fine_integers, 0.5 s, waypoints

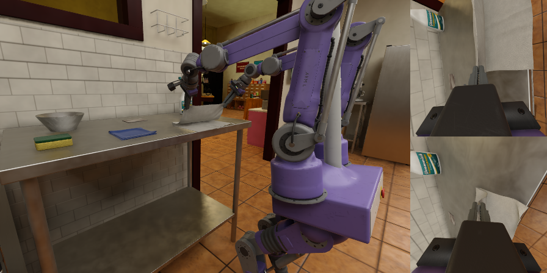R 446 -97 1004, 64 14 -76, -76 0 -65, 6. L 444 184 1011, 60 -38 -71, -76 0 -65, 2. Camera -283 774 1102, 69 -68 -25, -70 -71 2
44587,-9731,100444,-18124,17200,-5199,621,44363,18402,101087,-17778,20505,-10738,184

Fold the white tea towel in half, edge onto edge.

39650,-9754,95576,-17065,15955,-6638,520,39347,18363,96031,-16156,19394,-11887,0
